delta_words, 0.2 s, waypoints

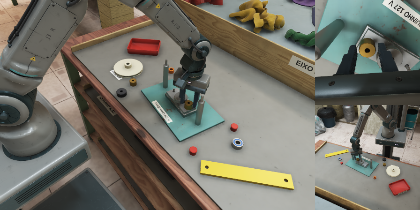R 112 586 611, 1 100 0, -90 0 43, 36. Base. Camera 661, 0 70 71, 100 0 0

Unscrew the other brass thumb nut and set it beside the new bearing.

R right 0 tipaway 0 B500500500
